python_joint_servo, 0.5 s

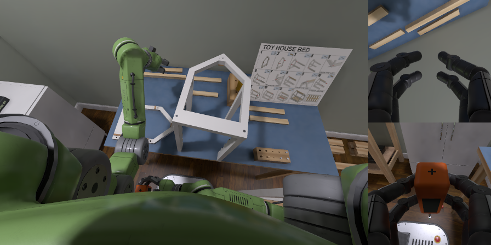R joints -83 -43 16 120 30 -38 75, 80 173 72, -8 89 -45, 99 10 3, 34, tips 19 -22 144, 18 28 147, -18 27 146, -18 -24 143. L joints 3 -5 48 95 45 -113 -80, 616 193 253, 71 -9 -70, 36 90 25, 24, tips 19 20 146, 18 -20 145, -18 -20 145, -18 20 145. Torso joints 667. Base. Camera 93 8 732, 44 6 -90, 13 -99 0
right.servo_j([-1.444, -0.749, 0.282, 2.100, 0.525, -0.662, 1.308])
right.gripper.move(0.034)
right.move_thumb(0.019, -0.022, 0.144)
right.move_index(0.018, 0.028, 0.147)
right.move_middle(-0.018, 0.027, 0.146)
right.move_ring(-0.018, -0.024, 0.143)
left.servo_j([0.050, -0.085, 0.833, 1.660, 0.777, -1.979, -1.397])
left.gripper.move(0.024)
left.move_thumb(0.019, 0.020, 0.146)
left.move_index(0.018, -0.020, 0.145)
left.move_middle(-0.018, -0.020, 0.145)
left.move_ring(-0.018, 0.020, 0.145)
torso.move(0.667)
base.move(0.000, 0.000, 0.000)

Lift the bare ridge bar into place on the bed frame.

right.servo_j([-1.445, -0.750, 0.282, 2.101, 0.525, -0.661, 1.308])
right.gripper.move(0.019)
right.move_thumb(0.019, 0.014, 0.124)
right.move_index(0.017, -0.028, 0.111)
right.move_middle(-0.019, -0.027, 0.111)
right.move_ring(-0.019, 0.027, 0.106)
left.servo_j([0.001, 0.276, 0.546, 1.255, 0.667, -1.817, -2.012])
left.gripper.move(0.029)
left.move_thumb(0.019, 0.023, 0.147)
left.move_index(0.018, -0.023, 0.147)
left.move_middle(-0.018, -0.022, 0.147)
left.move_ring(-0.018, 0.022, 0.147)
